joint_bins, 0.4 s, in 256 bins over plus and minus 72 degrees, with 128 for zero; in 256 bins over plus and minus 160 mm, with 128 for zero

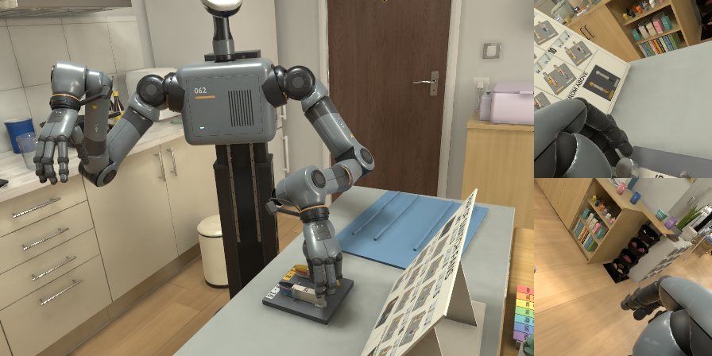R joints 19 38 9 138 41 -115 29, 480 -301 325, 0 1 -100, 100 0 0, 96, tips 17 -13 122, 29 106 123, 6 107 125, -18 107 121. L joints 12 36 -27 108 8 -78 56, 577 252 67, 0 -1 -100, -95 -32 0, 30, tips 16 -23 123, 26 -70 125, 6 -70 125, -13 -41 67. Torso joints 707. Base. Camera 1338 241 596, -93 -10 -34, -8 99 -7

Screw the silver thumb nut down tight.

128 128 128 128 128 128 128 255 128 128 128 128 128 128 128 128 128 128 128 128 144 99 130 101 98 84 183 81 128 128 128 128 128 128 128 128 128 128 128 128 128 128 128 128
